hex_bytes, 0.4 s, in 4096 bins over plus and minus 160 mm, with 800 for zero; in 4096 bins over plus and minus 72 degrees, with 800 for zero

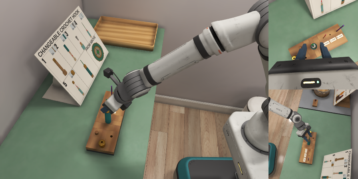R -67 647 516, -44 85 29, 54 -1 84, 42. Camera 1590, 4 73 68, 100 -5 0

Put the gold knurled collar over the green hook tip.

7BA7FD7BC8008008009F5
